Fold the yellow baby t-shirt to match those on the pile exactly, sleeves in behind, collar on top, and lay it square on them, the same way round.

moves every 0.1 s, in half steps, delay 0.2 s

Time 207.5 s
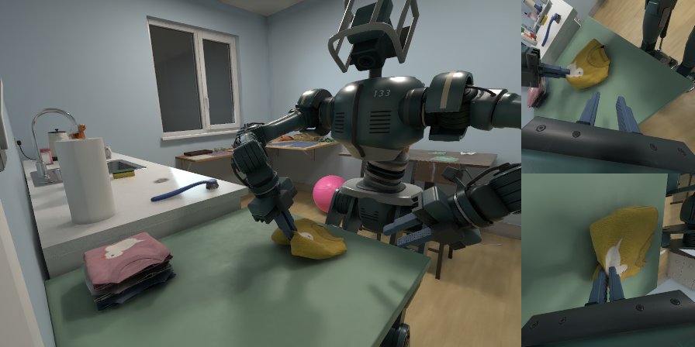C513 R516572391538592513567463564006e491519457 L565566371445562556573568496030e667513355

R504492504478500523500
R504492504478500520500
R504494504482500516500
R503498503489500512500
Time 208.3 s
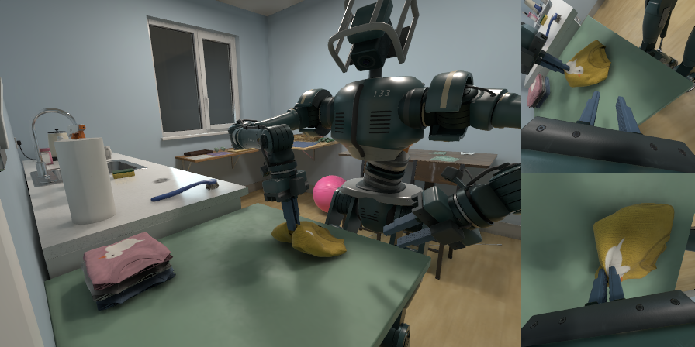C513 R517569392515598490572496569006e484516468 L565566371445562556573568496030e667513355

R500522500
R500522500499500501500
R500522500
R501524501
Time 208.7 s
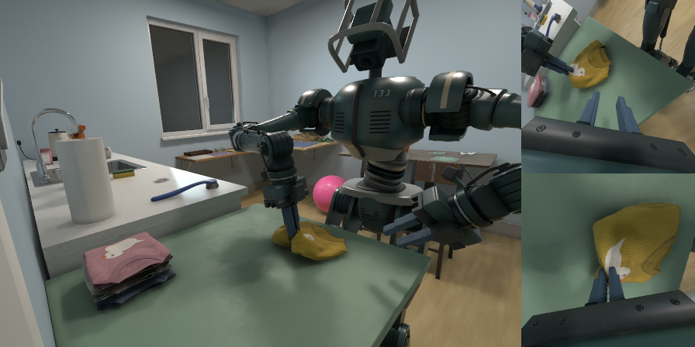C513 R517573392515598491572496569006e484518468 L565566371445562556573568496030e667513355

R500524500
R500524500
R500520500
R500514500500500500514
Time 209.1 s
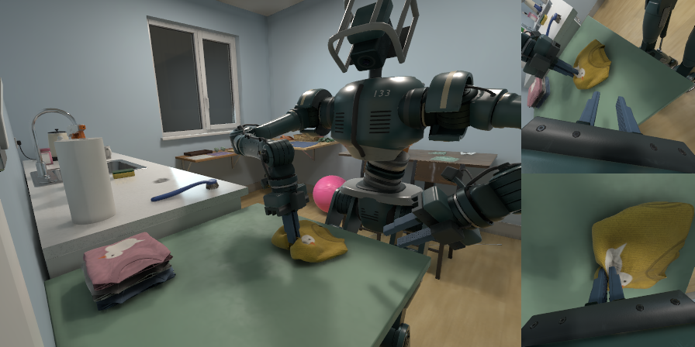C513 R517578392515598490572496569006e484521469 L565566371445562556573568496030e667513355

hold
R500502500
hold
R500500500500500500514
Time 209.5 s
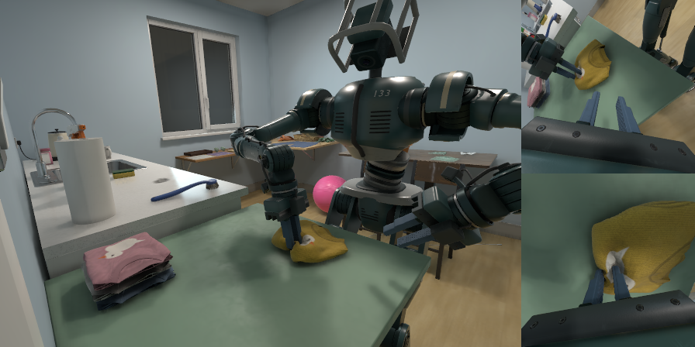C513 R517581392515598490572496569020e485522469 L565566371445562556573568496030e667513355

hold
hold
hold
hold
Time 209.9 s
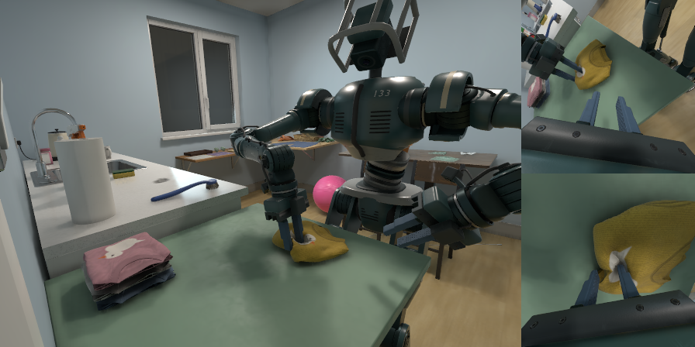C513 R517581392515598490572496569034e485522469 L565566371445562556573568496030e667513355

R500494500
R499484499e497486497
R499466499e494476497
R496450499
R494448500497496497500
R494458503494492492500
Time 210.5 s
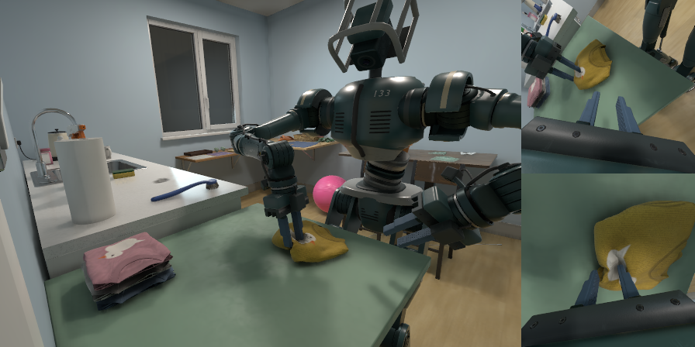C513 R517577392515598490572496569034e484520468 L565566371445562556573568496030e667513355

R490470510491488489500
R486476514488484486500
R482480522485484483500
R478482526485484483500
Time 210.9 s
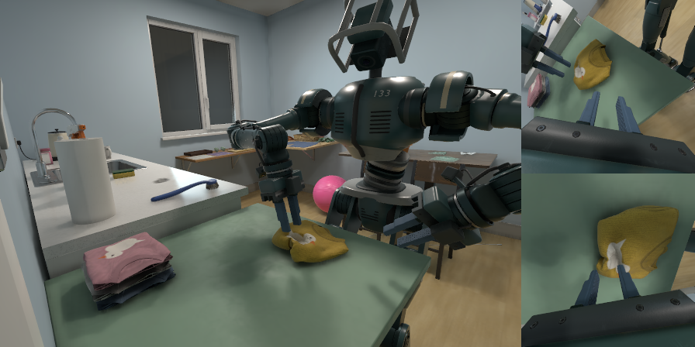C513 R516568393520597487568496573034e482517471 L565566371445562556573568496030e667513355

R474484533485484483500
R470486540488484483500
R463488548488484483500
R460490553485484483500
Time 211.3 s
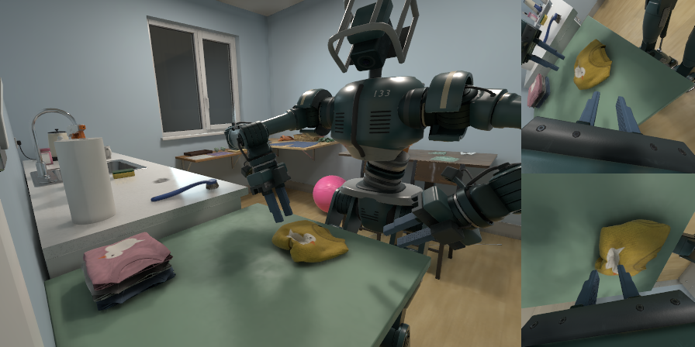C513 R511564398532593480559496581034e478519482 L565566371445562556573568496030e667513355

R459492555487484485500
R462494552488486486500e494502561
R470496540491490489500e497500547
R478498529496494493500e498498531
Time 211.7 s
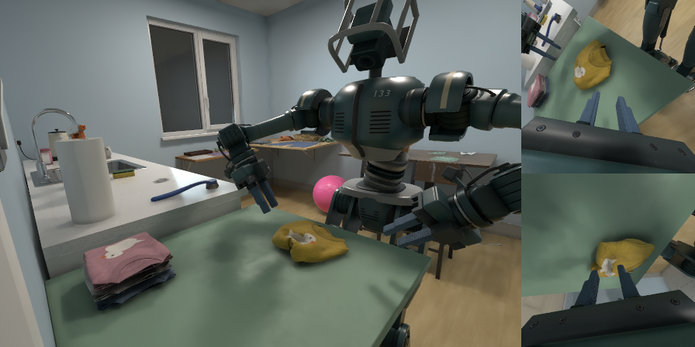C513 R503562409545586476549498587034e476521497 L565566371445562556573568496030e667513355

R490500516498496496500
hold
R500500500
hold
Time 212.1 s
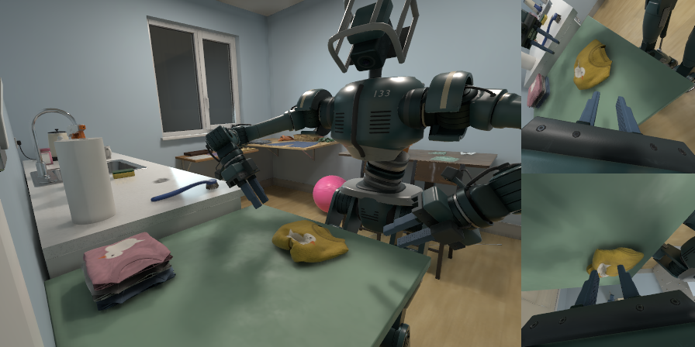C513 R498561415552582475544500590034e475521504 L565566371445562556573568496030e667513355

hold
R500500500
R500500500499500501503 L500500500500500500506
R501502501500496503500 L499500501497502500500
R506504503499494504500 L496502504496506499500
R513504504499488507500 L492504509491510497500
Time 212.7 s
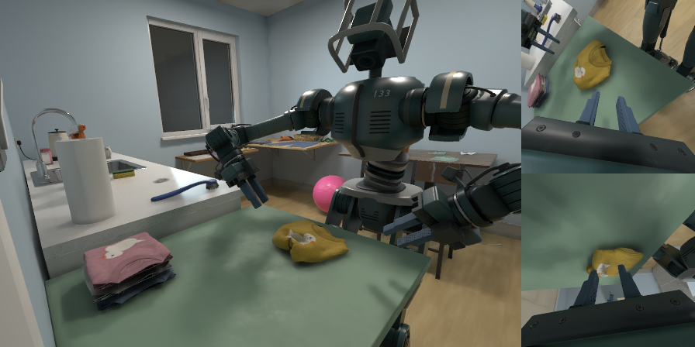C513 R498561415551582475544500590037e475521504 L565566371445562556573568496035e667513355

R517506508499482510500 L488506513487512496500
R523508508496476513500 L485506519480518495500
R527512509495472517500 L482508522477522492500
R529512511495470517500 L479510522476524494500
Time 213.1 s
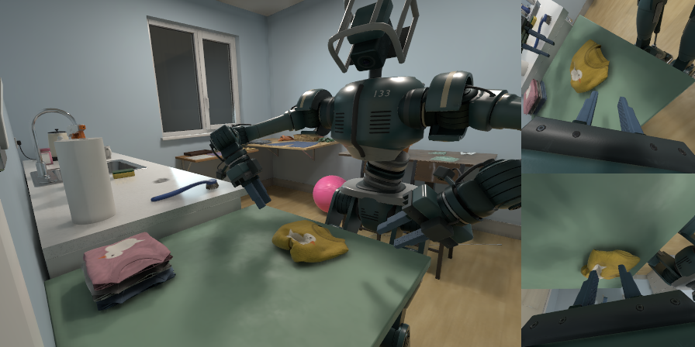C513 R501562417549585480534503594037e475521503 L563567373451567555574566485036e664515354

R529510511496468518500 L479510522476524494500
R529510511496468518500 L481510520476524494500
R530510509496468518500 L481508520474524492500
R529512511495468517500 L479508522474524492500
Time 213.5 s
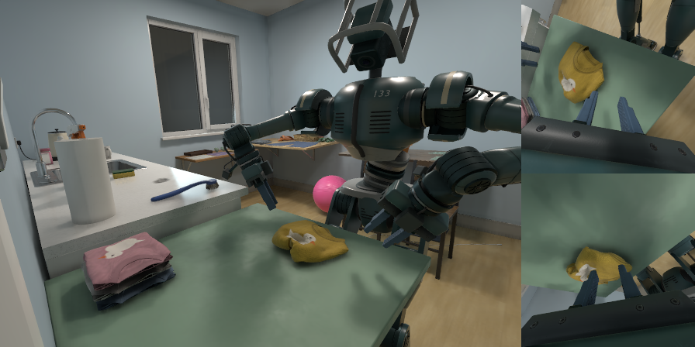C513 R507565419541590486511510599037e475521501 L559569378464579550572558462036e655517350

R529512511493468519500 L479508522476524494500
R529512511493468519500 L478508520476524494500
R530510509496468518500 L479508519476524494500
R529510511496468518500 L479506519476524494500
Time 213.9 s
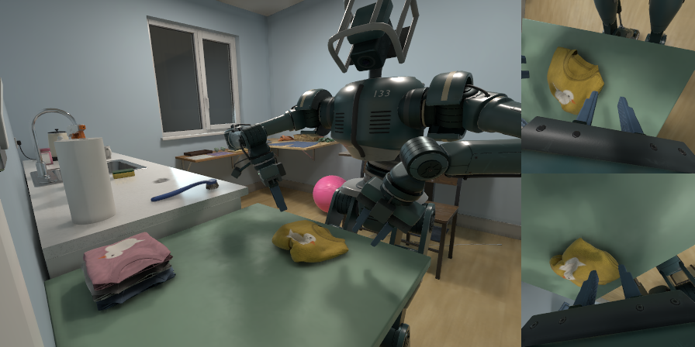C513 R513567421532594491487514598037e476521498 L555571382476588540566545440036e644519348

R527510509496468518500e501492479 L479506519476524494500
R527510509495470517500e501492482 L478506520476524491500
R528510508495470517500 L478508520476524491500
R528510508495468517500 L478506518476524494500
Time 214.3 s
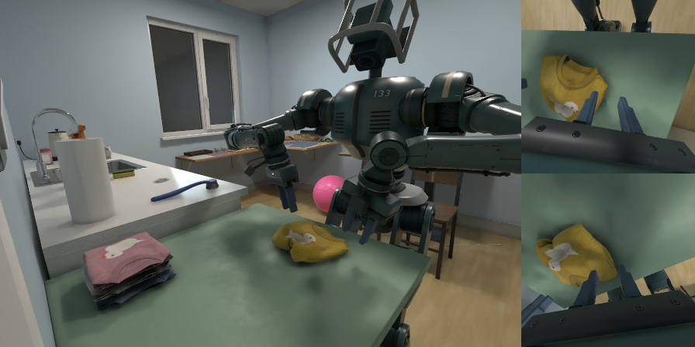C513 R519569423520598494463513592037e476520494 L551572386486595527556530423036e631520346

R526508508495470517500 L482506516477522495500
R521506507496476516500 L483504515482518496500
R516506504497482511500 L486504512487514496500
R510504501499488507500 L490502507491510497500
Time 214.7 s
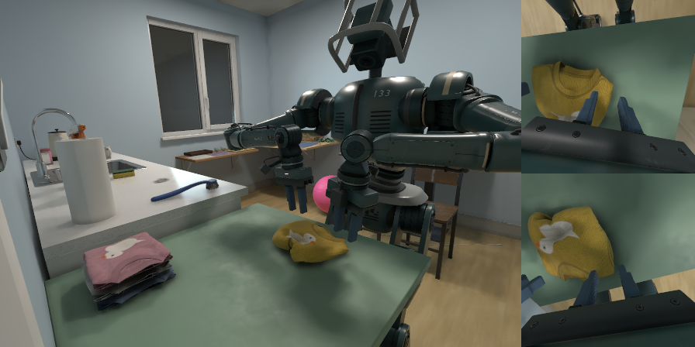C513 R525571424509599494442511581037e476520490 L546574390495599512543513411036e617519347

R507502501500494503500 L496502504494506497500
L499500501
hold
R500500500500500500500
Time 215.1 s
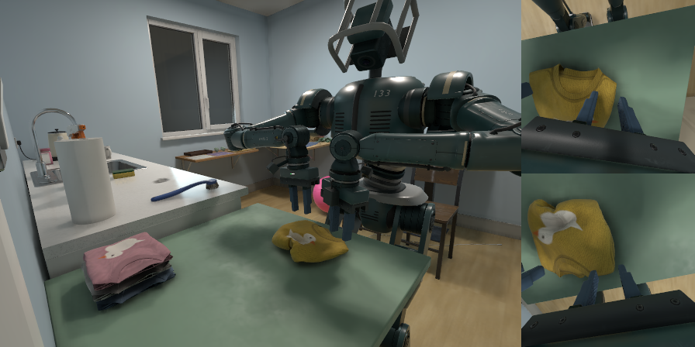C513 R527572425505600494436508576037e477520487 L545574391497600507537507407036e610518349

hold
R500502500
R500504500 L500502500
R500506500 L500504500
R501508499 L497508500
R501510499501500501500 L497510500497500500500
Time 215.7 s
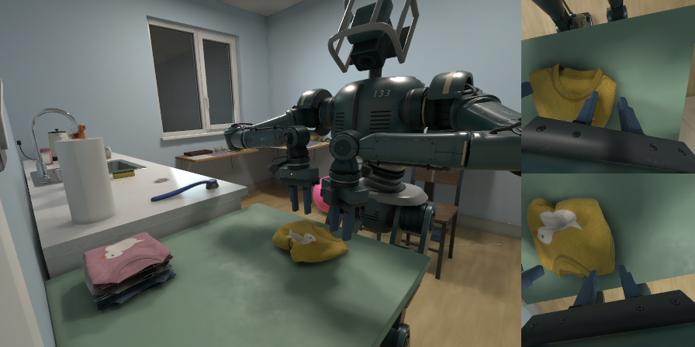C513 R527572425505600494436508576037e477520487 L545574391497600507537507407036e610518349

R501512499 L497510500
R501512499 L500510500
R503512500501500501500 L500510500499498499500
R503512500 L499510499
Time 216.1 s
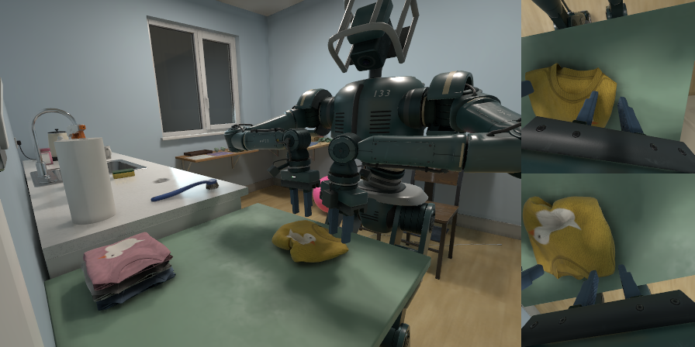C513 R527574425505600494436507576037e477521486 L544576391497600505537506407036e610519349

R501512499 L499510499
R500512500501500501500 L499510499
R500512500 L500510500497500500500
R500512500 L500510500
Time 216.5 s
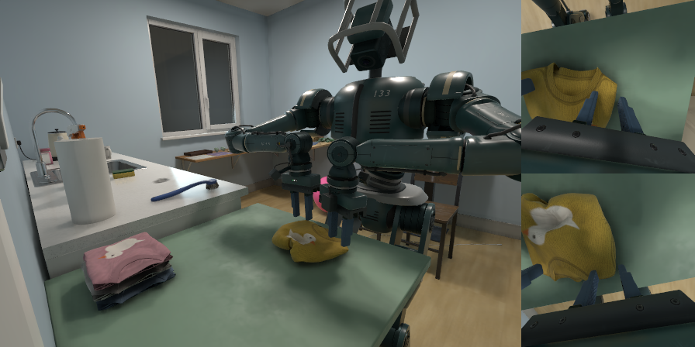C513 R528576425504600495436506576037e478522486 L544578391498600505538505408036e609520349

R500512500 L500510500
R500512500 L499508499
R500512500 L500510500
R500512500 L500510500
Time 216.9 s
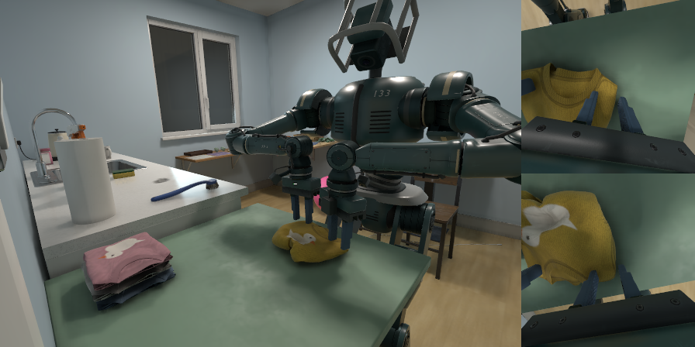C513 R528579425503600496436506576037e478523485 L544580391498600503538504408036e609521350

R500512500 L500510500
R500510500 L500510500
R500510500 L500510500
R500512500 L500510500
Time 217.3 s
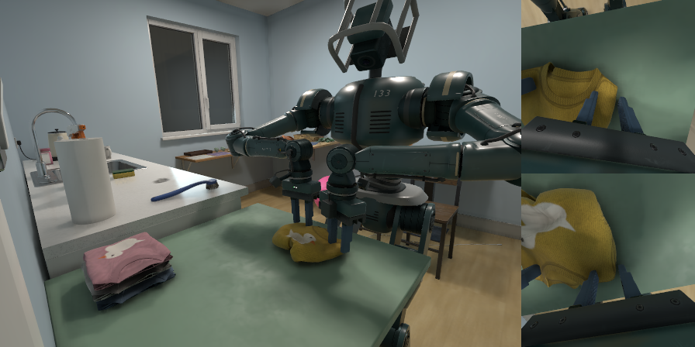C513 R528582425503600496436506576037e479524486 L544582391498600503538504408036e609522350

R500512500 L500508500
R500510500 L500508500
R500508500 L500506500
R500506500 L500504500
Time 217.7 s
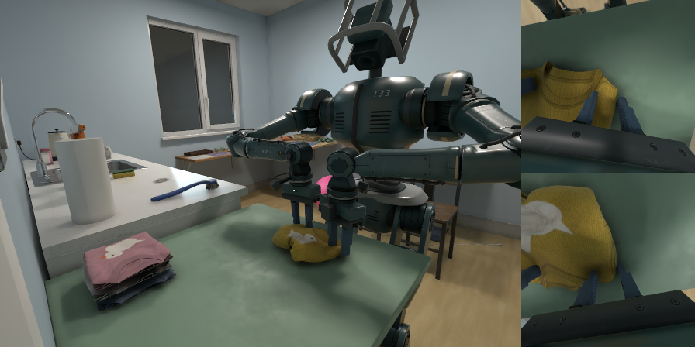C513 R528584425503600496436506576037e479525486 L544584391498600504538504408036e609523350

hold
hold
hold
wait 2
R500502500 L500502500
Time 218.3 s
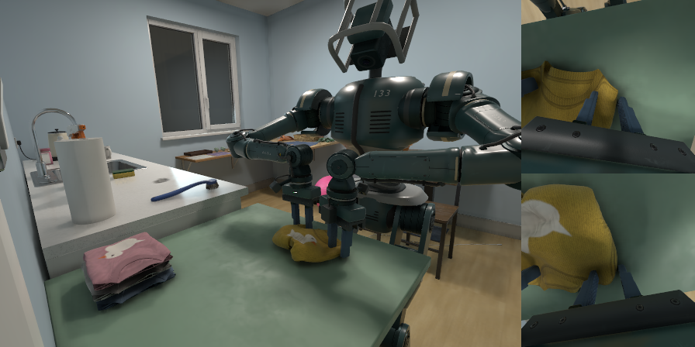C513 R528585425503600495436506576037e479526486 L544585391498600503538504408036e609523350

L500504500
R500504500
hold
R500504500 L500504500
R500504500501500501495 L500504500499500499496
L500504500
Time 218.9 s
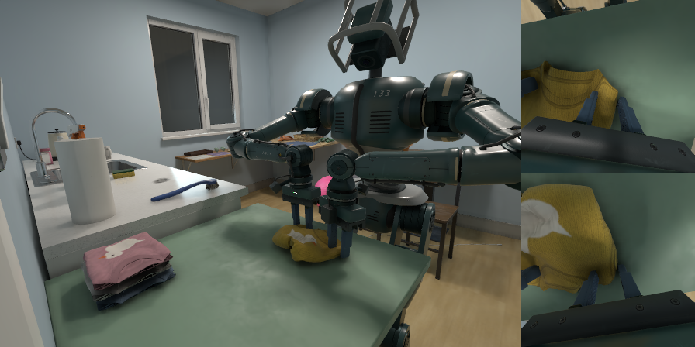C513 R528585425503600495436506576037e479526486 L544585391498600503538504408036e609523350

R500504497
R499504499500500500500 L500506500500500500497
hold
hold
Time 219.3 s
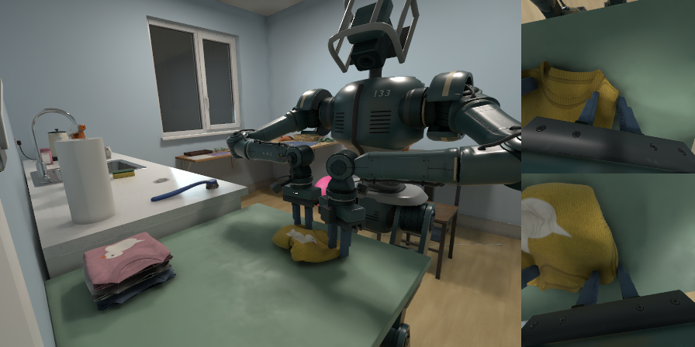C513 R528585424503600496436505576032e479526486 L544585391498600503538504408033e609523350

R499504499501500501496 L501504499
L501504499500500497497
R501506499 L500506500500500497496
hold
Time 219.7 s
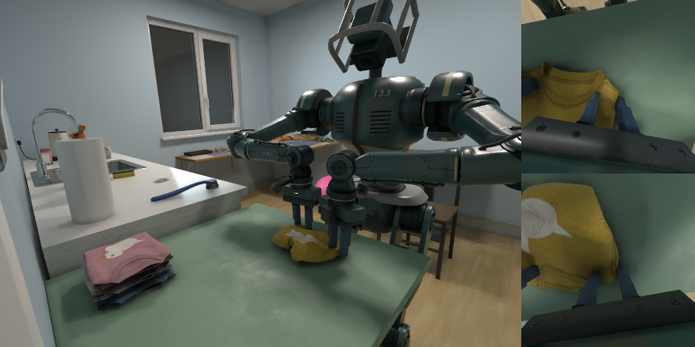C513 R528585424503600495435505576028e479526486 L544585392497600504538504408027e609523350

R500504500501500499496
L501504499499500499497
L500504500
hold
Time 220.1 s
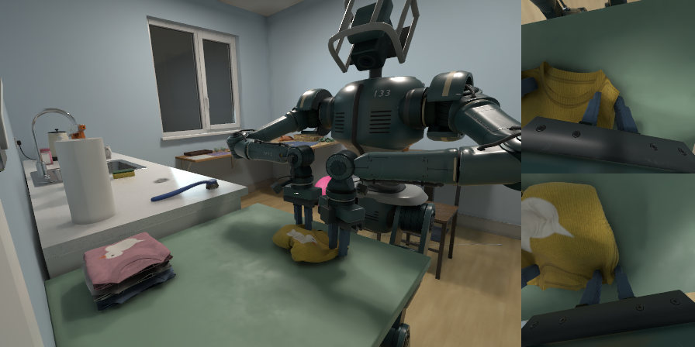C513 R528586424503600495435506576024e480526485 L544585392498600504538504407023e609523350

R499506499501500501496 L501506499500500500497
L500504500
R500506500501502501496 L500504500499500499496
L500506500
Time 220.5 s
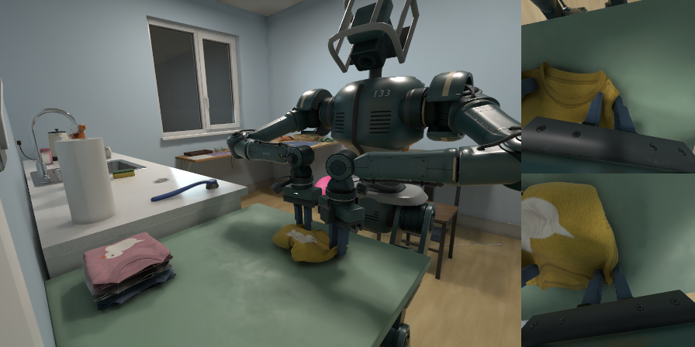C513 R528586424503600495435506576020e480526485 L543585392498600504538504407021e608523350

R499504501500500500497 L500506500499500499497
hold
R497506500
R499506499503500500497 L501504499499498499497
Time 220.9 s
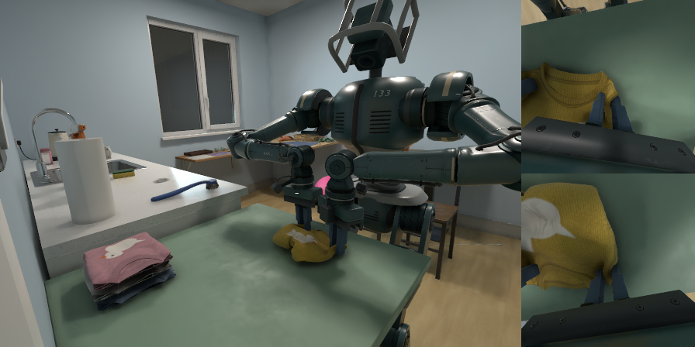C513 R529585424503600495435506576014e480526485 L543585392498600503537504407014e608523351

hold
L501506499
R499504501501500501488 L500506500501500499488
R500506500
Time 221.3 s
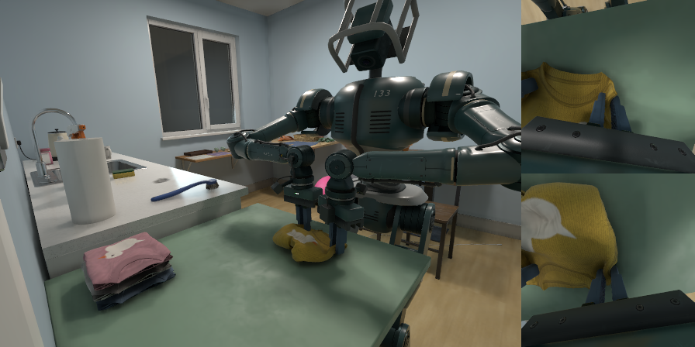C513 R529586423503600495435506576012e480526485 L543585392498600503538504408012e608523351

R500506500
L501506499499500499500
hold
hold
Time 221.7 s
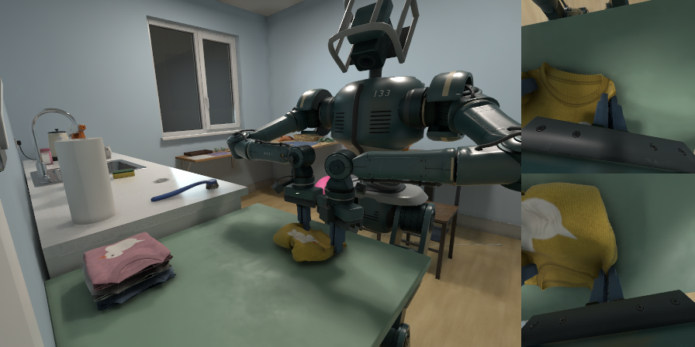C513 R529585423503600495435505576004e480526484 L543585393498600504538504408004e608523351

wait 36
R500502500500502497500 L501502499
R500498500 L501500499503498500500
R499496501496502496500 L501500499504496501500
R497496500494504494500 L501498499509494503500
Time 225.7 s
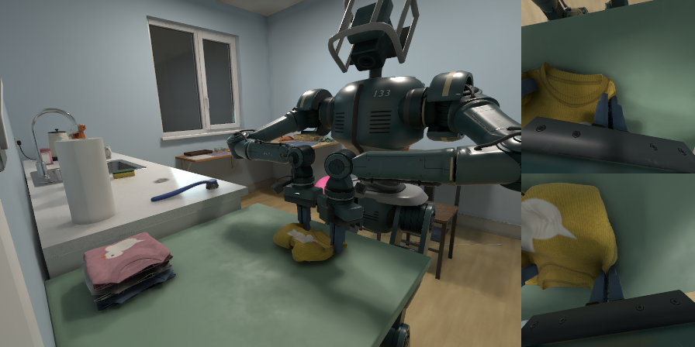C513 R529585423504600495436506576004e480527484 L543585393498600504538504408004e608523351

R499494501493506490500 L501496499511490503500
R500492500491506489500 L501496499514488505500
R500490500488506486500 L501494499516486507500
R497490500487508485500 L501490499520484508500
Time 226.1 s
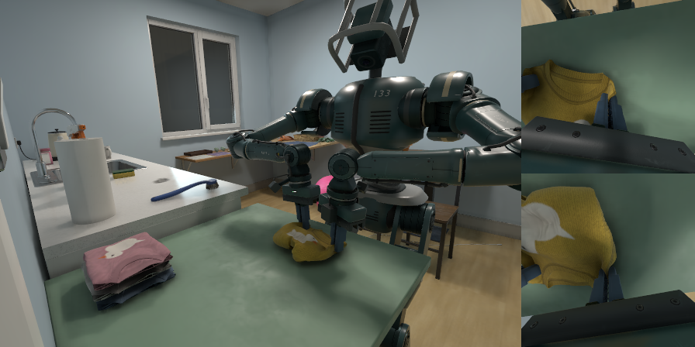C513 R529584424509599491439513578004e479527488 L543584393496599510543511410004e610524350

R497486500484510482500 L503486500523482508500
R497484500481512479500 L503484500526480508500
R499482499481512479500 L501484501527478509500
R499482499482514478500 L501484501527476509500
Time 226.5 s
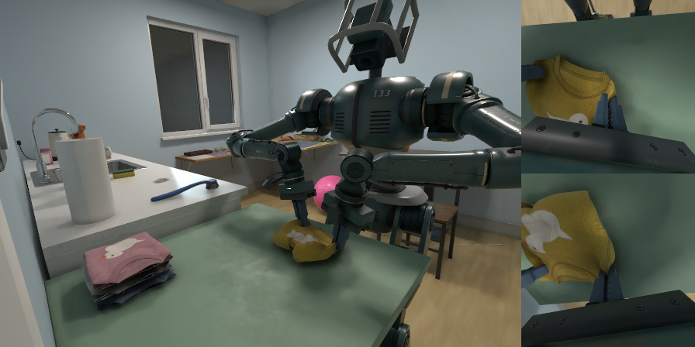C513 R528581423519596480446528579004e478527497 L544582393488596524552526419004e618525349

R497480500488518478500 L501482501526474505500
R496480502495520476500 L503482503523472499500
R496482502499522475500 L504482501523470497500
R496482499499524475500 L504484501523468497500
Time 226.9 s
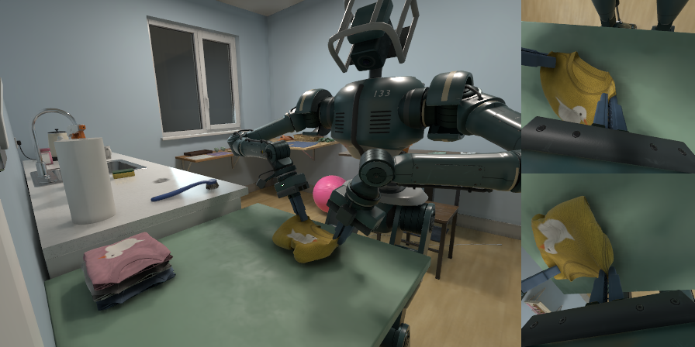C513 R528577423531589467461544581004e477528508 L544578393478590538564543436004e627526348

R496480499498524476500 L504484501521470495500
R494478500499522477500 L504482504521470495500
R496476499501522476500 L504480504521470495500
R496476499501522476500 L503478503521468495500
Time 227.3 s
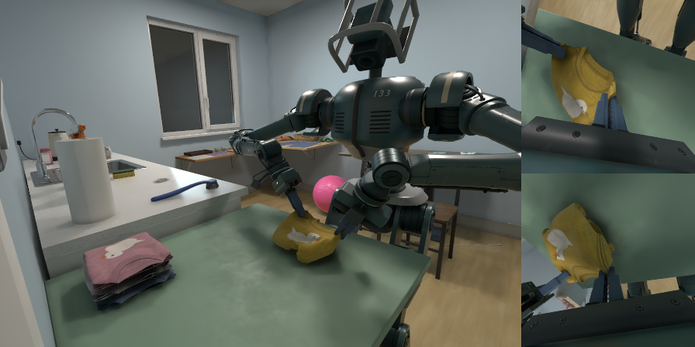C513 R527573423540582460483549585004e478527515 L545574393472584547577549459004e633526348

R496476499499522475500 L503478503521468495500
R494472500499522475500 L504478504523468497500
R494468500502522477500 L504474504523470497500
R496466499505522477500 L503472503521470495500
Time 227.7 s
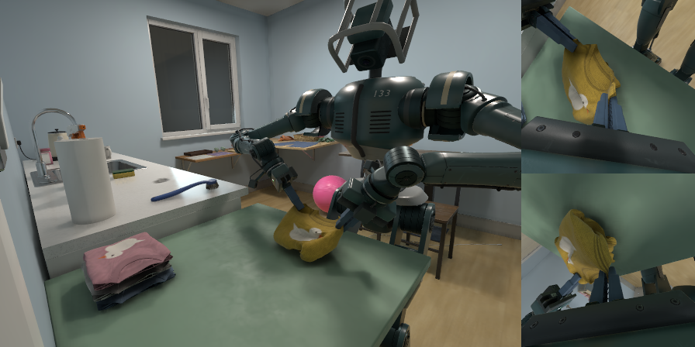C513 R526568423548574453506550586004e479527520 L545570395463577552585551485004e638526349

R496462499508522477500 L503468500521470492500
R494460500511522477500 L503466503522472488500
R493452499512522478500 L504460504522472485500
R492448500512522478500 L504452504522472485500
